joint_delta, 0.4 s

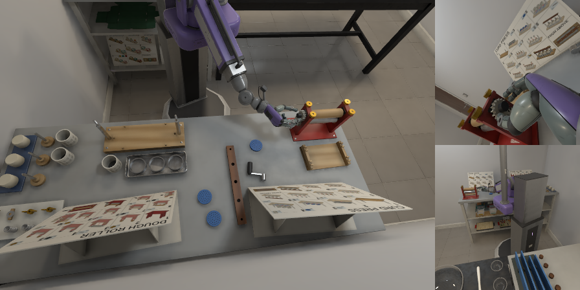R joints -2 65 30 123 -36 -36, 691 167 989, 36 93 0, 93 -36 -9, 36, tips 15 23 121, 24 74 123, 6 73 122, -8 30 71, -18 31 64. Torso joints 697. Base. Camera 949 -412 1705, -35 26 -90, 47 88 7

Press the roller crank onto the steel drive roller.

R521497494480483513499t500499500i500498500m500500500r499502506l500501507 B500500500
